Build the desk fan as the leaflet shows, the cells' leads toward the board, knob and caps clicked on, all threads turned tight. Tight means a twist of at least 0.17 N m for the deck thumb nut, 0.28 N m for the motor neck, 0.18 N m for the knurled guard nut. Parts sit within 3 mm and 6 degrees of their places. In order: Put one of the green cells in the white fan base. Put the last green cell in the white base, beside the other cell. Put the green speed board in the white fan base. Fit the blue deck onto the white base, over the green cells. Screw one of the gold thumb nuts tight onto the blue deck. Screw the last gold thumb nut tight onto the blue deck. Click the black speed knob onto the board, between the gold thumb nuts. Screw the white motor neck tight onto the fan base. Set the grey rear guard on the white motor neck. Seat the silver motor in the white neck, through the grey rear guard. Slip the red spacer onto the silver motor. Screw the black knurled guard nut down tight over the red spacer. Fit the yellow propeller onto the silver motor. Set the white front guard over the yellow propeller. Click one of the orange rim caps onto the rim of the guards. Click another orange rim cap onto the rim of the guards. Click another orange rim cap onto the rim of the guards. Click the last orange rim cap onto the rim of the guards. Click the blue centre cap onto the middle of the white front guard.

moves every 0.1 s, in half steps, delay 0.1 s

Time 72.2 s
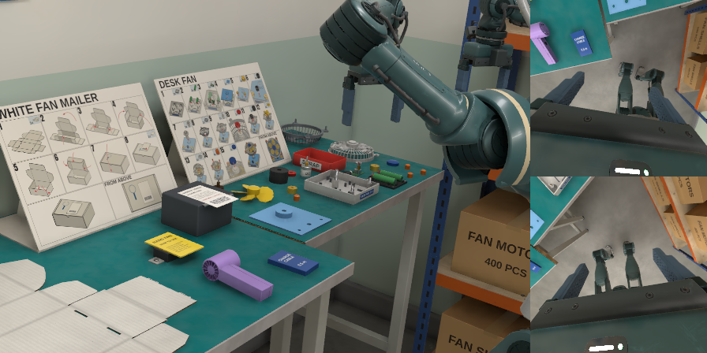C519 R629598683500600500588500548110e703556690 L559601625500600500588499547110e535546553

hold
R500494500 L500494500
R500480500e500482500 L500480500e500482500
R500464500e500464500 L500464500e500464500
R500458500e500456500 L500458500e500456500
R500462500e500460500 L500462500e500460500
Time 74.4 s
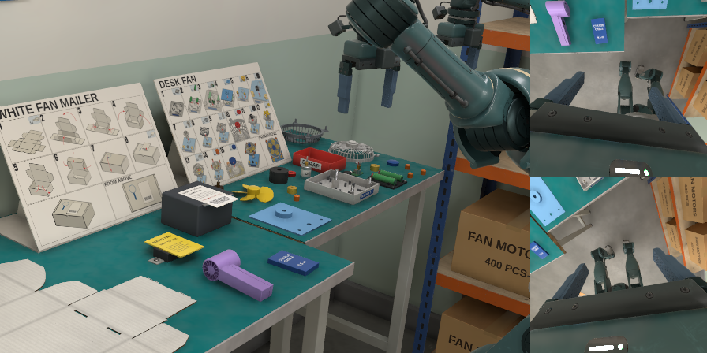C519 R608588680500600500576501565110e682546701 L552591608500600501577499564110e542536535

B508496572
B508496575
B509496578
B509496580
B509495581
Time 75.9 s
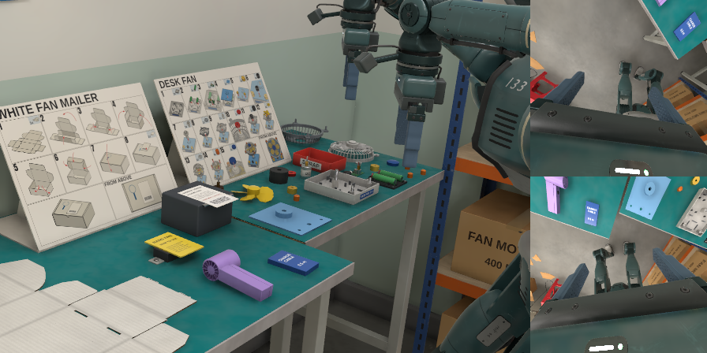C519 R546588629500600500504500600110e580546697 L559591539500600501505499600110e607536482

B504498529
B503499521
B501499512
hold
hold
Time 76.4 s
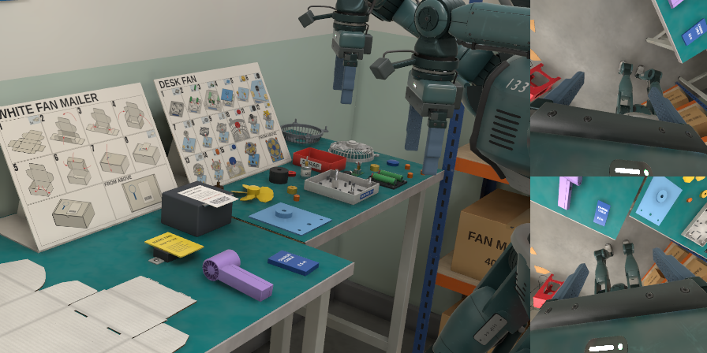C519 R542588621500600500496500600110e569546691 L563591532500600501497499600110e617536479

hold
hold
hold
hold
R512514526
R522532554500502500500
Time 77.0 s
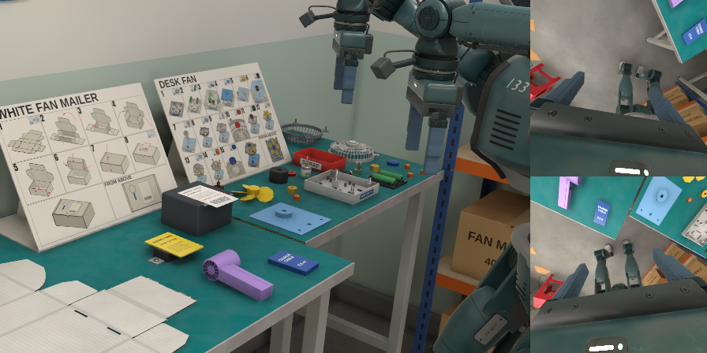C519 R542588621500600500496500600110e569546691 L563591533500600501497499600110e617536480

R532546581500506500500
R542554595500508500460
R545560601500510500460e569546591
R545562603500514498460e581548587
R545560603500516498460
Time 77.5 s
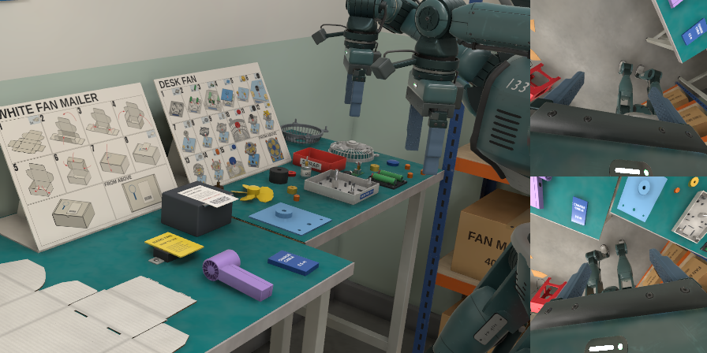C519 R552601643499600499502501600095e582556712 L563591533500600501497499600110e617536480

R545560603502516498460
R543560603502516500460
R543562603502518500463
R545562603502518500500
R545562601502518500500
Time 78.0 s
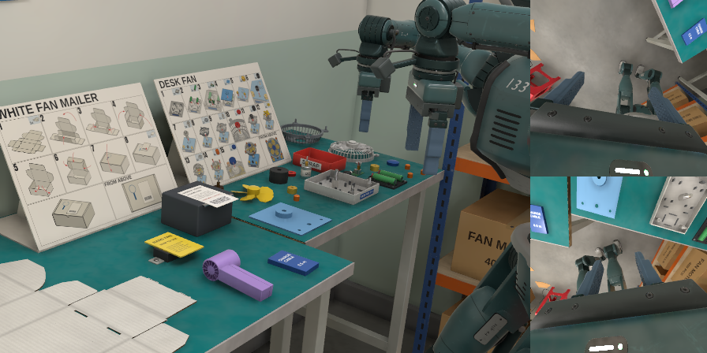C519 R563617671500600499518501598050e610573731 L563591533500600501497499600110e617536480

R545562601500518498500
R543562601500518498500e618550494
R543562603502518500500e613544485
R543562603502518500500e602536477
R545560603502518500500e592526473
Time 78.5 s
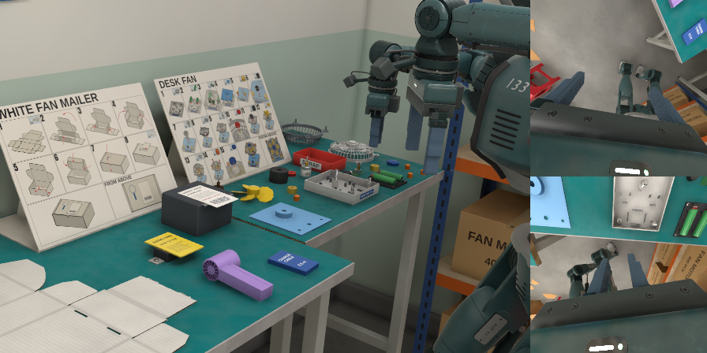C519 R575635700500600499534501594031e643588732 L563591533500600501497499600110e617536480

R543560603502518500500e576518473
R544560605502520500500e562512474
R543560603502520500500e546512477
R541556593502520500500
R535548582500518502500
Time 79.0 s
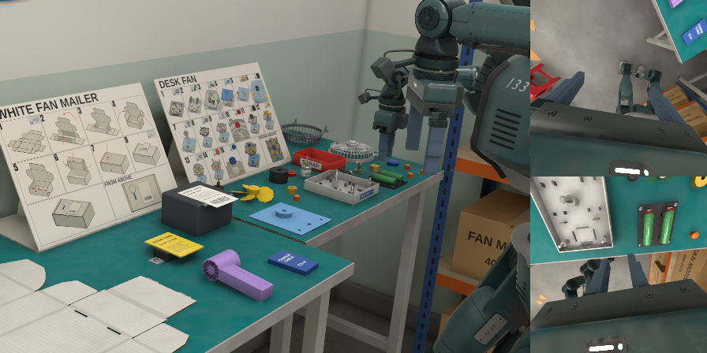C519 R588651728500600500550500586031e663593725 L563591533500600501497499600110e617536480

R525534564500514502500
R517524541502510500500e503504497
R509512521502506500500e502508498
hold
hold
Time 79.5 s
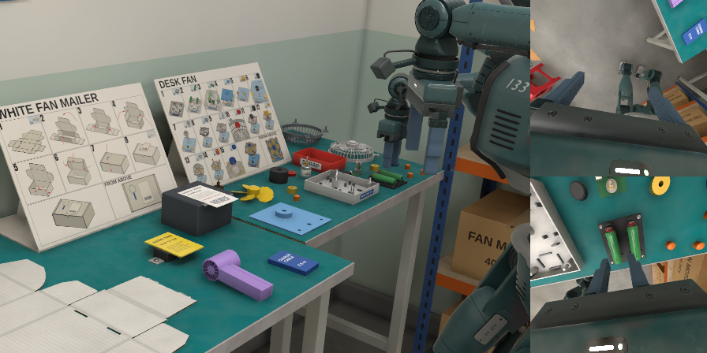C519 R594660743500600500560500580031e666594723 L563591533500600501497499600110e617536480

hold
R486522501
R474542504500498500500
R480540502
R494532499
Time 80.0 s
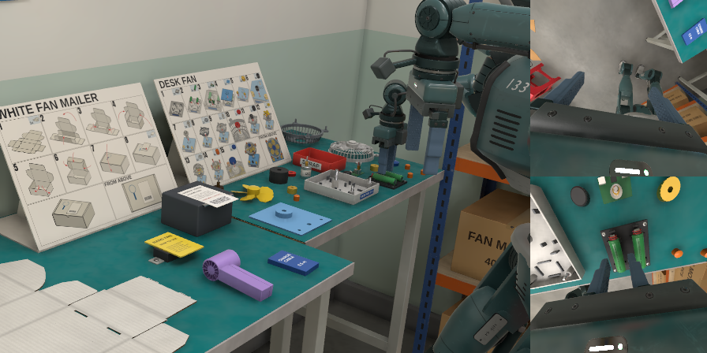C519 R591666743500600500560500580031e662594725 L563591533500600500497500600110e617536480

R500526500e494506501
R500520500e500510498
R500512500e498502500
hold
hold
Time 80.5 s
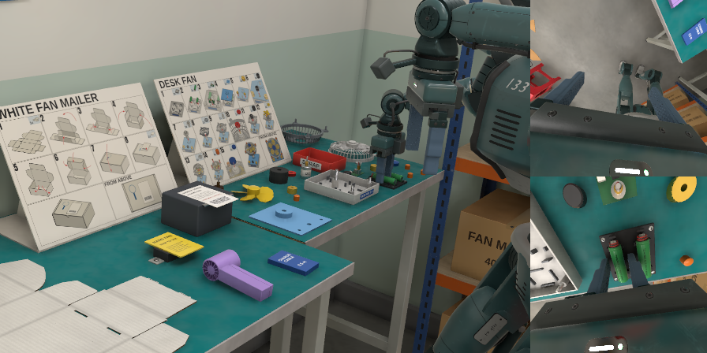C519 R591671743500600500560500580031e660595725 L563591533500600500497500600110e617536480

R500498500500500500469
hold
hold
hold
hold
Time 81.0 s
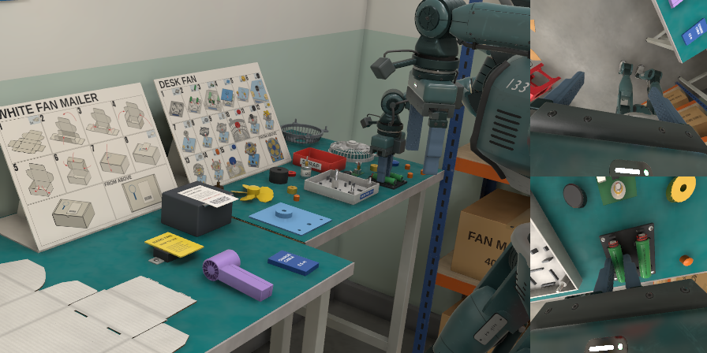C519 R590671743500600500560500580017e660594726 L563591533500600501497499600110e617536480

hold
R500486500
R498470500500504500500
R496466499500522500500e505504497
R491468498500544500500e502508498
R483468496500564500500e492506502
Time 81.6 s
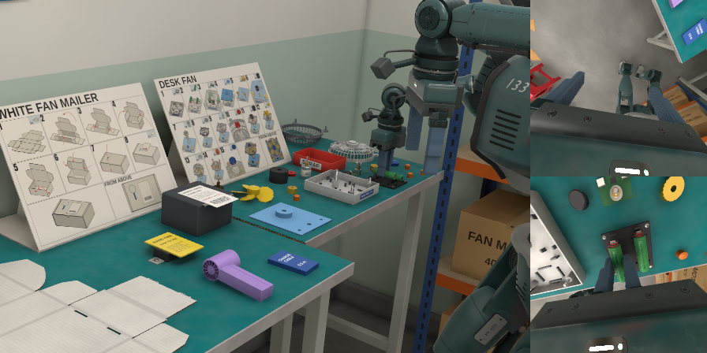C519 R590665743500600500569500573017e661595725 L563591533500600501497499600110e617536480

R474468493502578500500e485506505
R470472492502584500500e477504509
R467476491500586500500e474504510
R465480489500586500500e470502511
R463484490500586500500e470500511
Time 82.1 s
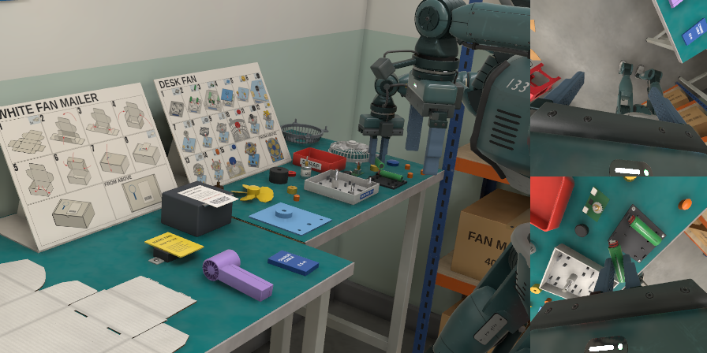C519 R583658741500600500599500514017e657596727 L563591533500600500497499600110e617536480

R464488487500586500500e468498511
R464492487500584500500e468496511
R464496487502584502500e470492511
R466498487502586502500e469494509
R471500488500586500500e475492508
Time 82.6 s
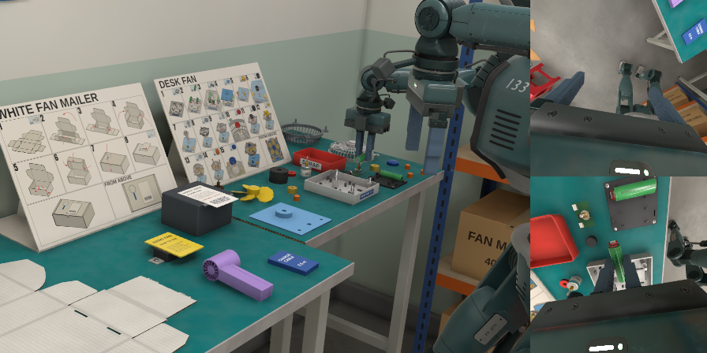C519 R573655738500600500579500438017e648595730 L563591533500600501497499600110e617536480

R473500490500586502500
R477502491500586500500
R479502490500586500500
R480502492502586500500e477474507
R480504492502584502500
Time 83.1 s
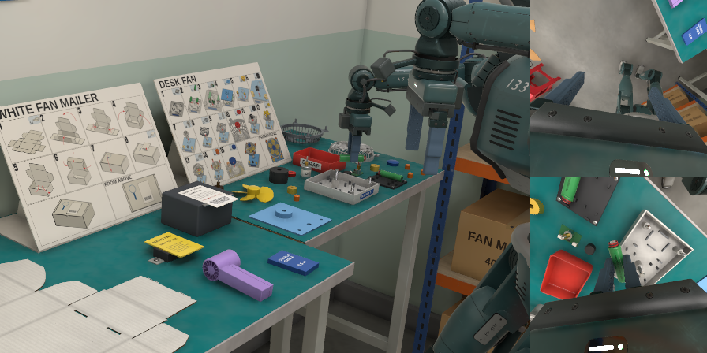C519 R566656735500600500500500400017e640590732 L563591533500600500497500600110e617536480

R479504490500576502500
R482504492500566500500
R484502493500550500500
R489502494500534500500
R493500497500516500500
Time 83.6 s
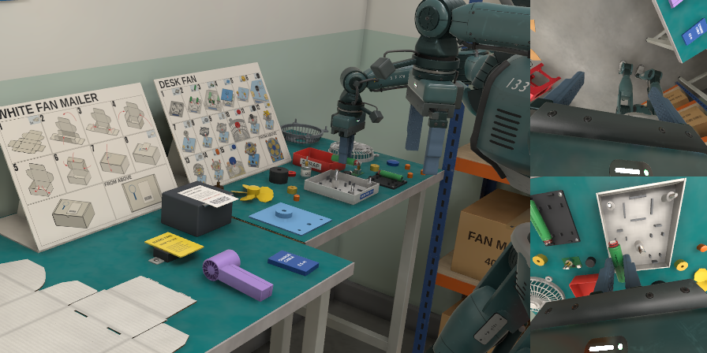C519 R561657733500600500446500416017e635587733 L563591533500600500497500600110e617536480

R498500498
hold
R500500500500500500500
hold
R500504498
R497510497
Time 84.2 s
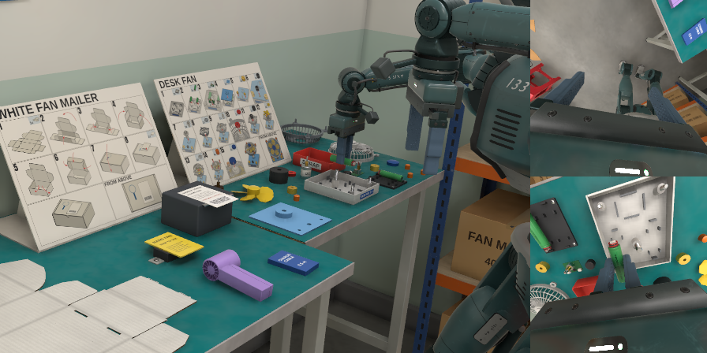C519 R560657732500600500440500420017e634586733 L563591533500600501497499600110e617536480

R498524498
R500536500
R500540502
R500536500
R500522500
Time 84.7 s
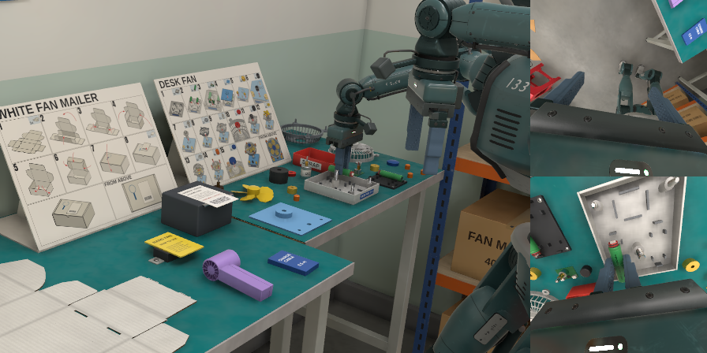C519 R560666732500600500440500420017e630585733 L563591533500600501497499600110e617536480

hold
hold
hold
R500502500
R500506500
R500508500
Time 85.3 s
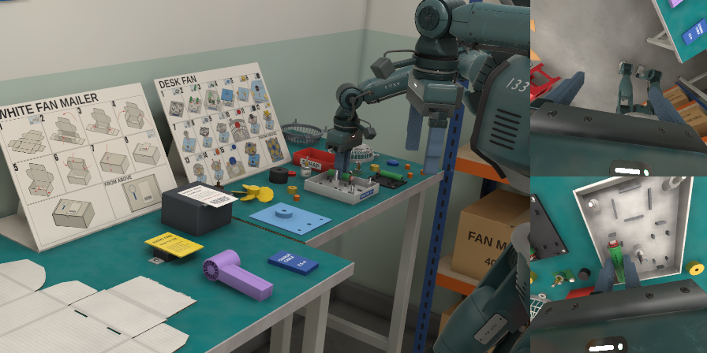C519 R560667732500600500440500420017e630585733 L563591533500600501497499600110e617536480

R500508500e495494503
R500510500e495490503
R500510498
R500508498
R500506500
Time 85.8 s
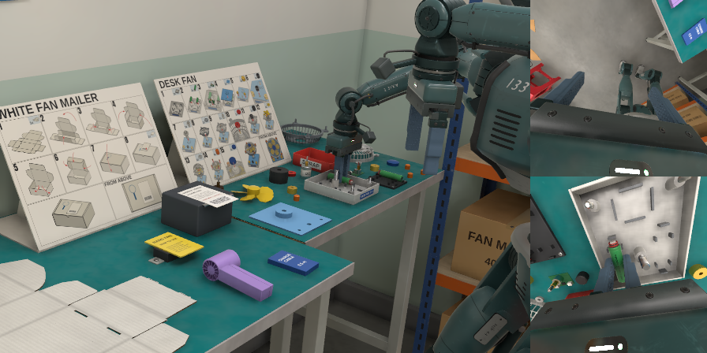C519 R560670731500600500440500420017e628583733 L563591533500600501497499600110e617536480

R500506502
R500506500
R500508500
R500500500
hold
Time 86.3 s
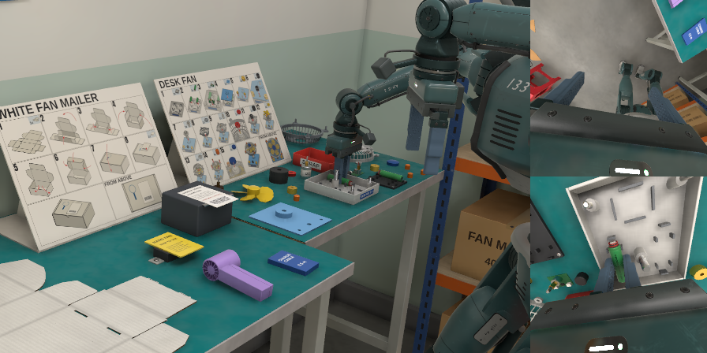C519 R560671732499600501440500420017e628583733 L564591533500600501497499600110e617536480

R500500500500500500500
hold
hold
hold
R500500500500500500510
R502500500500500500509
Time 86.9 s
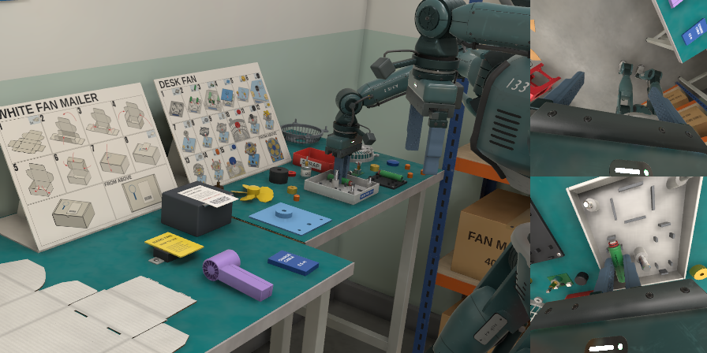C519 R560671732500600500440500420017e628583733 L563591533500600501497499600110e617536480

hold
hold
R500492500
R500476500
R498460500
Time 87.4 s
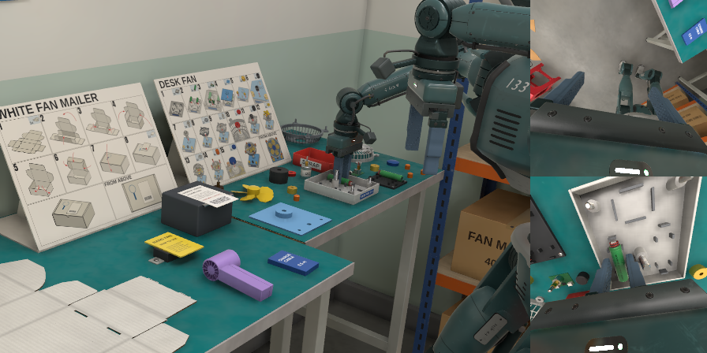C519 R560669732500600500440500420026e629583733 L563591533500600501497499600110e617536480

R500450500
R509444502500500498505
R527442510
R552452523
R580474538e589520484
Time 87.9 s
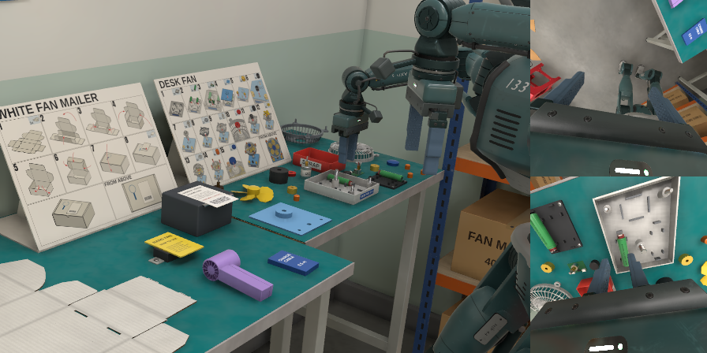C519 R564655733500600501440500420031e636584733 L563591533500600501497499600110e617536480

R596500546498498500500e593520477
R598522552e584520473
R589534552
R576538545
R561534536
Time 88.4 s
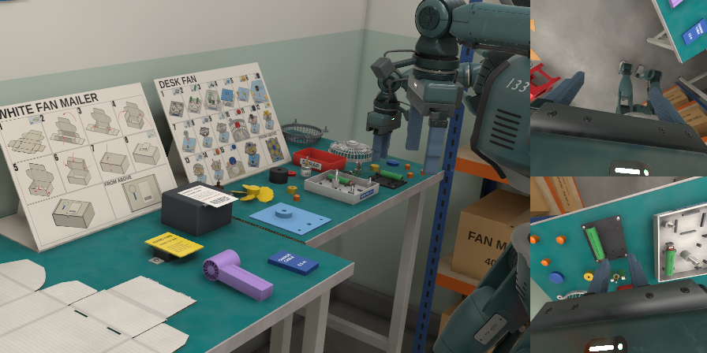C519 R589658747499600500441500420031e659589727 L563591533500600501497499600110e617536480

R543526525
R524518515e511506493
R510508506e503508497
hold
hold
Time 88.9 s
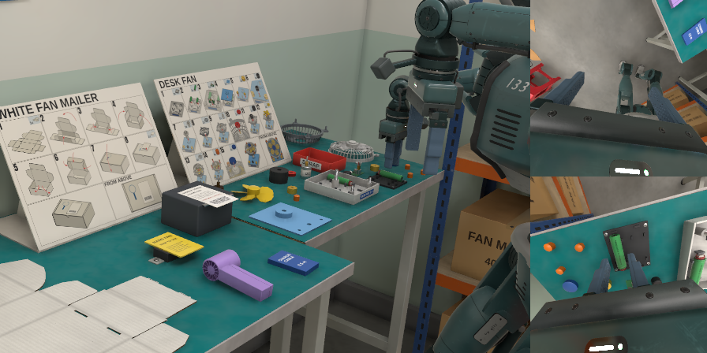C519 R597663752500600500441500420031e664589724 L563591533500600501497499600110e617536480

hold
R500518500
R500536500
R500540500500500498500
R500532500
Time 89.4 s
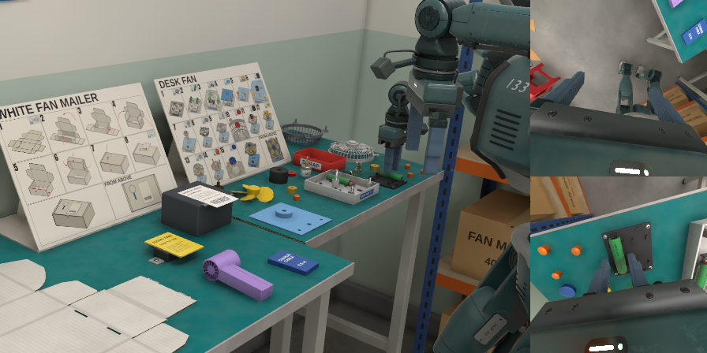C519 R597668752500600500440500420031e664590725 L563591533500600501497499600110e617536480

R500518498
R500506500
hold
R500500500500500500469
hold
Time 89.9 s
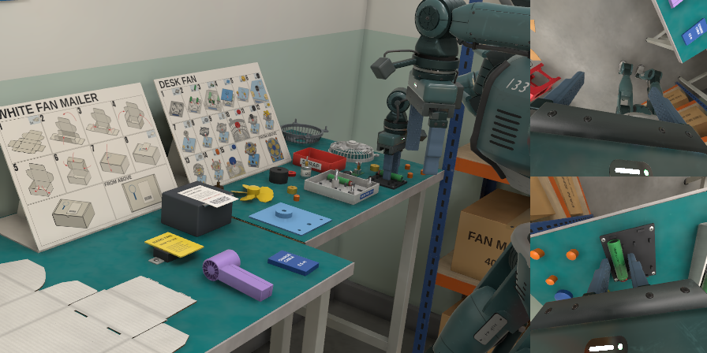C519 R596671751501600500440500420027e662590726 L563591533500600501497499600110e617536480

hold
R500500500
hold
hold
R500480500e505504497
R498460498500496500500e515502493
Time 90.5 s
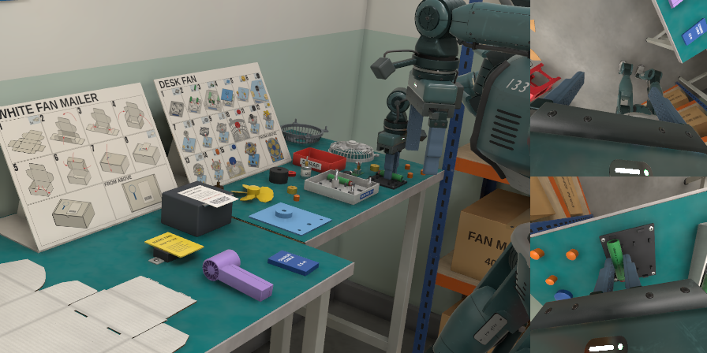C519 R597671751501600500440500420017e662590726 L563591533500600500497499600110e617536480

R494452493500474500500
R488448484500452500500
R474438467500434500500e498486502
R462432451498422500500e489488507
R460440448498416500500e483494508
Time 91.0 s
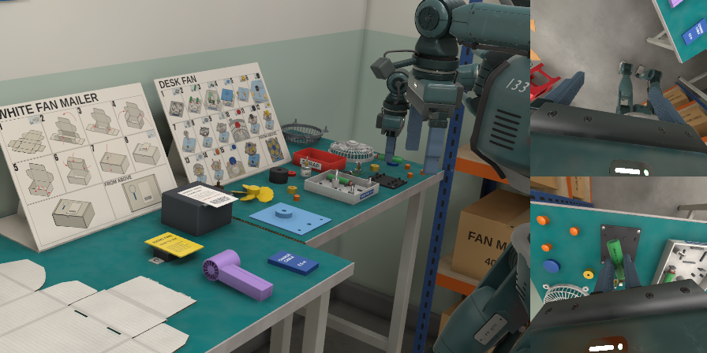C519 R592656746500600501477501403017e664588725 L563591533500600500497500600110e617536480

R460454449498416500500e478492511
R461464453500416500500e472494512
R463470455500416498500e470498513
R463474455498416500500e470492513
R464480457498416500500e468492513
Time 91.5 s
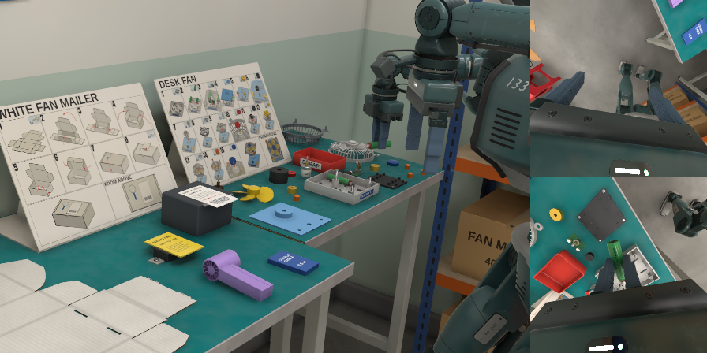C519 R582644732500600500554500416017e658586728 L563591533500600500497500600110e617535480

R460480458500416500500e458496513
R454484459500416500500e454496514
R447490463498416500500e442490515
R439496464498416500500e436490514
R428506469500416500500e419490512
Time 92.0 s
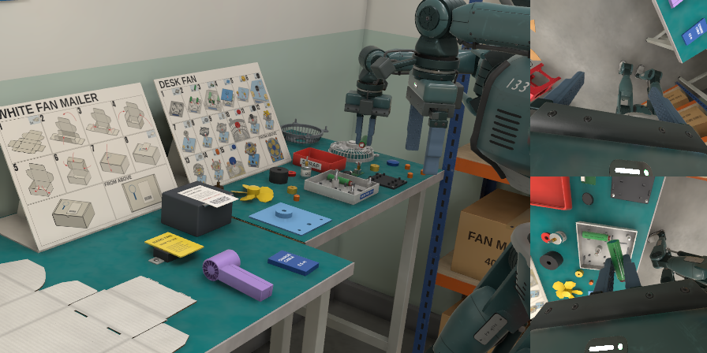C519 R569640721500600500598500481017e646584732 L563591533500600500497500600110e617536480

R421520475500416500500
R429542483500416500500
R445560492500416502500
R465572500500424502500
R479574505500436500500
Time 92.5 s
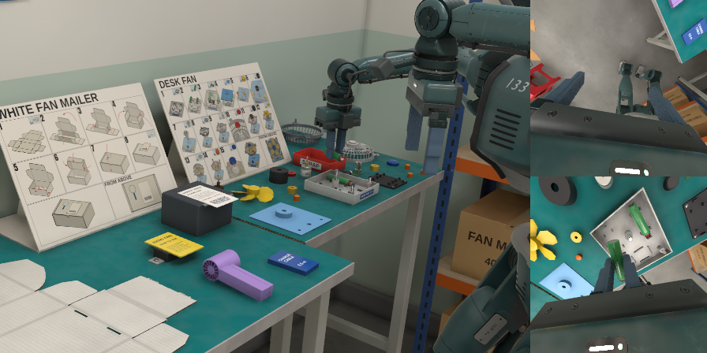C519 R551653716500600500578500562017e622581733 L563591533500600500497500600110e617536480

R490560508500452500500
R497542507500468500500
R501522504500484502500
hold
hold
